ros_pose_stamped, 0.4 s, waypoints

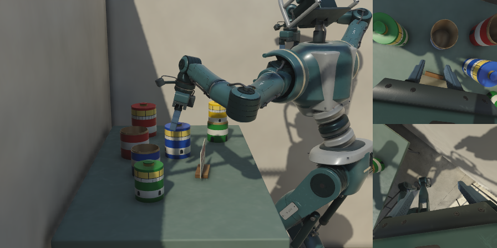R 339 -340 335, 0 0 -100, 0 -100 0, 110. L 297 473 187, 21 17 -96, 65 -76 1, 49. Base. Camera -741 1547 602, 65 -71 -27, -74 -67 0
right_pose: {position: {x: 0.3394, y: -0.3404, z: 0.3351}, orientation: {x: -1.000, y: 0.000, z: 0.000, w: 0.000}}
right_gripper: {position: 0.1100}
left_pose: {position: {x: 0.2974, y: 0.4733, z: 0.1870}, orientation: {x: -0.929, y: -0.345, z: -0.130, w: 0.042}}
left_gripper: {position: 0.0489}
base: {forward: 0.0000, left: 0.0000, turn_left: 0.000}

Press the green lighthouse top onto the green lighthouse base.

right_pose: {position: {x: 0.3394, y: -0.3405, z: 0.3350}, orientation: {x: -1.000, y: 0.000, z: 0.000, w: 0.000}}
left_pose: {position: {x: 0.2435, y: 0.6299, z: 0.1608}, orientation: {x: -0.899, y: -0.420, z: -0.113, w: 0.052}}
base: {forward: 0.0001, left: 0.0000, turn_left: 0.000}
